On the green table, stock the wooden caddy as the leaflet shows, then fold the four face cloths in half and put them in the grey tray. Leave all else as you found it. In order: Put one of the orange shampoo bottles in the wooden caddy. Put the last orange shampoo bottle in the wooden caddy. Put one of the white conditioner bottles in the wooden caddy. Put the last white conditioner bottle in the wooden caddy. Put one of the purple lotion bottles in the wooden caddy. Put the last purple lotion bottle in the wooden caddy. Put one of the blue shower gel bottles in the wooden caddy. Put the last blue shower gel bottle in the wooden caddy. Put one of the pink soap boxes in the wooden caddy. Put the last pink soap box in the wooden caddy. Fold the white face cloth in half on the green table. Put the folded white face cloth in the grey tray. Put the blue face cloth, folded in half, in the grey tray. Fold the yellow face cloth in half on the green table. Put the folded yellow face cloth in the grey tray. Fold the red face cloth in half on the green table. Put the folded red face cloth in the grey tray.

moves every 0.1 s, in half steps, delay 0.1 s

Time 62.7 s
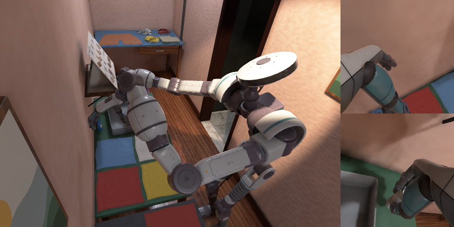C538 R396752624499600501400499507023t522534653i530578654m506579654e529702588 L440664434500600501596500528119t522514652i530370654m506370654e528671365

R568454515497502499500t501512497i500493498m500494498e581492570
R574466509497506499500t501514497i500492498e587486574
R573480503497508499500
R568492494497510499500e578500548
R565498491497512499500e568522528
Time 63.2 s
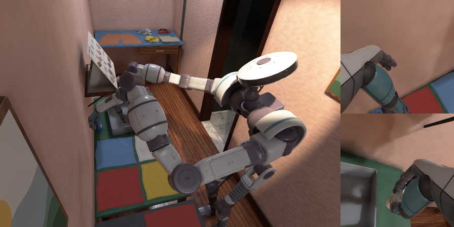C538 R414742626499600501401499512023t521535653i530578654m505579654e550700606 L441664434500600501596500527119t522514652i530370654m506370654e528671365

R569500489497512499500e563550509
R575504489499514498500e560574490
R582502491499516498500e564570489
R588502489499518498500e571552497
R590502484499518496500e575540502
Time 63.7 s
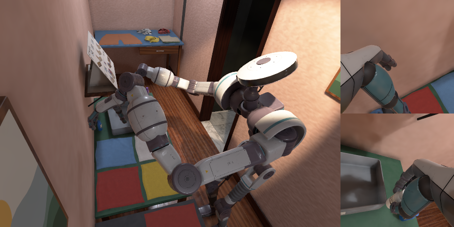C538 R434741623498600500403498525023t521535653i530578654m505579655e569714609 L440664434500600501596500528119t522514652i530370654m506370654e528671365

R590504479499516496500
R589506475501514497500
R585508471501514497500
R584508469499514496500
R586508466499512496500
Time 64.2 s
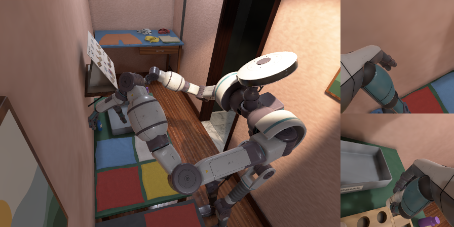C538 R458743616498600501408498538023t521535653i530578654m505579655e590725607 L441664434500600501596500528119t522514652i530370654m506370654e528671365

R583510465499512496500
R580510462499512498500
R569512455499508498500
R554514450499506496500
R536516448
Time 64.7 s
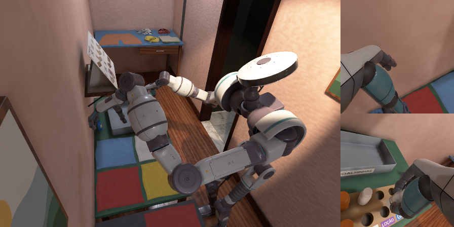C538 R478745606498600500412498547023t521535653i530578654m505579655e607735602 L441664434500600501596500528119t522514652i530370654m506370654e528671365

R522516451
R514514458
R511510466
R508506476500500500500
R505504485
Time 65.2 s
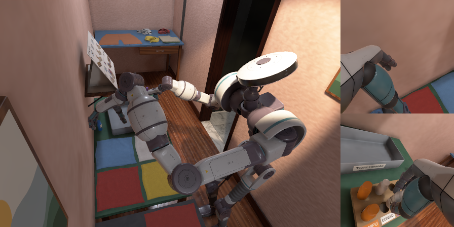C538 R483748594499600500412499548023t521535653i530578654m505579655e612739598 L440664434500600501596500528119t522514652i530370654m506370654e528671365

R504502492
R500500496499500498500
hold
R500500500
hold
